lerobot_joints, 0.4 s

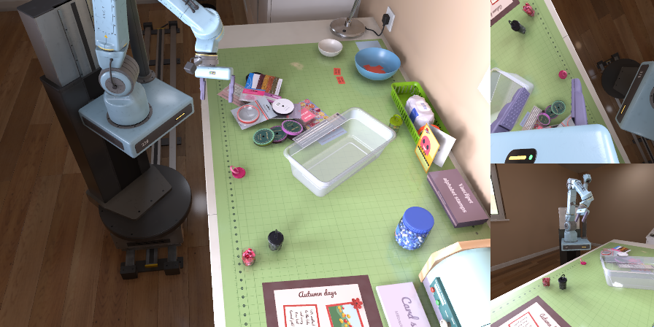R joints -36 3 -17 123 -55 63 -93, 434 25 322, 27 -45 -85, -88 -47 -3, 72. Torso joints 479. Base. Camera 1147 -683 1141, -41 52 -75, 78 62 0
{"j1.pos": -35.8, "j2.pos": 2.6, "j3.pos": -17.2, "j4.pos": 123.1, "j5.pos": -55.3, "j6.pos": 63.0, "j7.pos": -92.7, "grip.pos": 100, "t1.pos": 479.4, "forward.pos": 0.0, "left.pos": 0.0, "turn_left.pos": 0.0}

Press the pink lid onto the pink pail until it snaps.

{"j1.pos": -35.8, "j2.pos": 2.4, "j3.pos": -17.2, "j4.pos": 123.2, "j5.pos": -55.3, "j6.pos": 62.9, "j7.pos": -92.7, "grip.pos": 100, "t1.pos": 479.4, "forward.pos": 13.4, "left.pos": -14.1, "turn_left.pos": 10.2}
